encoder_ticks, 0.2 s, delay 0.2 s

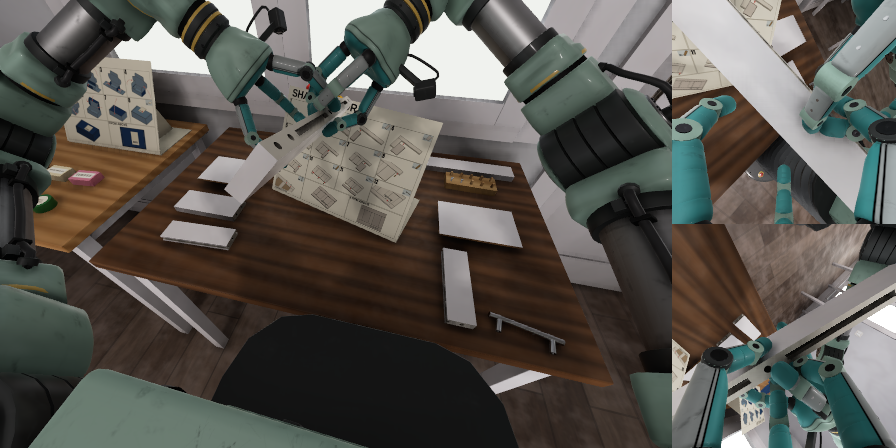R joints 97 3 -61 61 -91 118 89, 448 125 360, -49 60 -64, -34 55 77, 18, tips 0 -24 148, -8 8 136, -16 -1 144. L joints 98 54 -65 104 -87 96 -61, 462 158 332, 9 -67 -73, -4 -74 67, 113, tips 0 65 147, 56 -32 147, -56 -32 147. Torso joints 276. Base. Head 13 48. Camera 103 20 530, 65 15 -75, 23 -97 0
3155,2079,1356,2738,1014,3388,3057,18,0,-24,148,-8,8,136,-16,-1,144,3166,2659,1309,3235,1057,3140,1353,113,0,65,147,56,-32,147,-56,-32,147,276,0,0,2048,2198,2594

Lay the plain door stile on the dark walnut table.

3156,2079,1356,2738,1014,3388,3057,2,1,3,135,-9,1,133,5,-21,124,3144,2644,1312,3182,1115,3172,1348,95,0,59,148,43,-25,147,-43,-25,147,276,0,0,2048,2198,2594
